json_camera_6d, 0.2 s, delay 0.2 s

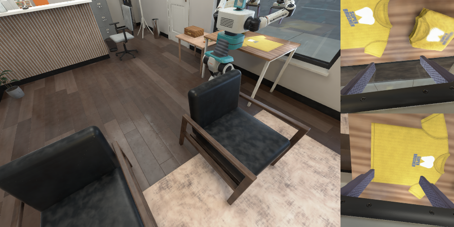R 1165 -1038 1599, 7 69 72, -51 -59 62, 128. L 1039 -1245 1791, 40 43 81, -59 -55 59, 128. Base. Camera 752, -7 -69 -72
{"right": {"position": [1.165, -1.038, 1.599], "rotation": [-0.855, 0.410, -0.318, -0.515, -0.591, 0.621], "gripper": 0.128}, "left": {"position": [1.039, -1.245, 1.791], "rotation": [-0.699, 0.714, -0.034, -0.590, -0.549, 0.592], "gripper": 0.128}, "base": [0.000, 0.000, 0.000]}

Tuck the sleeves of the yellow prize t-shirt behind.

{"right": {"position": [1.164, -1.038, 1.598], "rotation": [-0.855, 0.412, -0.316, -0.515, -0.592, 0.621], "gripper": 0.128}, "left": {"position": [1.038, -1.245, 1.790], "rotation": [-0.699, 0.715, -0.032, -0.590, -0.550, 0.592], "gripper": 0.128}, "base": [0.017, 0.000, 0.004]}
